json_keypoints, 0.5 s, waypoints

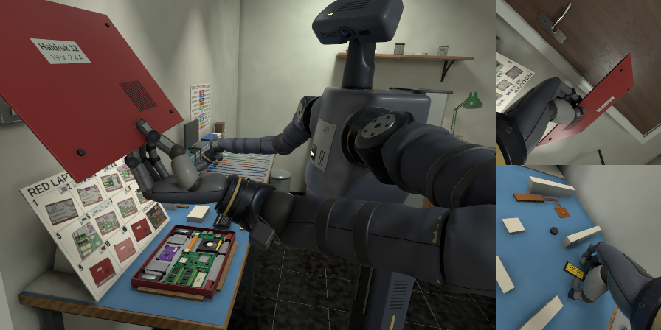R 472 -600 0, 0 0 -100, 97 25 0, 19, tips 17 23 106, 17 70 108, 7 43 74, -10 40 66, -22 39 60. L 482 321 443, 49 -14 86, -86 3 50, 0, tips 15 -41 123, 21 -54 125, 3 -51 125, -12 -49 117, -28 -53 108. Base. Camera 384 724 522, -11 -95 -29, -99 10 4
{"right": {"points": [472.3, -599.6, 120.3, 453.5, -604.7, 0.3, 491.0, -595.0, 0.3], "thumb": [16.8, 23.1, 106.0], "index": [17.0, 70.4, 107.8], "middle": [6.6, 43.4, 73.8], "ring": [-10.2, 40.0, 66.2], "little": [-21.7, 39.4, 59.9]}, "left": {"points": [422.8, 337.3, 340.2, 473.4, 321.2, 448.3, 490.7, 320.7, 438.2], "thumb": [15.2, -41.4, 123.4], "index": [20.7, -53.6, 124.8], "middle": [3.5, -50.7, 124.9], "ring": [-11.7, -48.9, 117.4], "little": [-27.5, -53.2, 108.2]}, "base": [0.0, 0.0, 0.000]}

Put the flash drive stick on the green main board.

{"right": {"points": [472.2, -599.5, 114.3, 453.3, -604.8, -5.7, 491.2, -594.9, -5.7], "thumb": [16.7, 22.9, 106.0], "index": [17.0, 71.0, 107.7], "middle": [6.6, 43.4, 73.9], "ring": [-10.3, 40.7, 65.3], "little": [-21.1, 39.3, 59.0]}, "left": {"points": [423.2, 336.2, 339.7, 473.5, 320.8, 448.0, 490.8, 320.4, 438.0], "thumb": [19.2, -80.9, 97.8], "index": [19.5, -30.7, 112.7], "middle": [5.5, -35.5, 115.9], "ring": [-12.5, -48.0, 117.0]}, "base": [-0.2, 0.0, 0.001]}
